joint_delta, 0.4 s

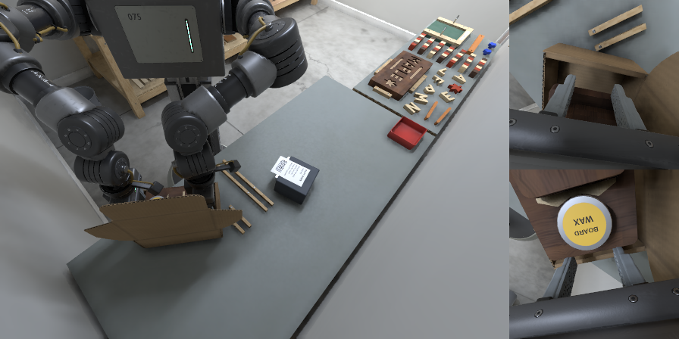R joints 111 0 -129 79 -56 28 -104, 588 -77 982, 0 -2 -100, 100 5 0, 51. L joints 105 9 -116 81 -70 18 75, 579 112 982, 0 2 -100, 100 5 0, 50. Torso joints 760. Base. Camera 871 190 1594, -53 9 -84, 10 99 4

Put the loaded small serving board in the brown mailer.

R453501517486498459491499 L464496493489527474499499 B500500500
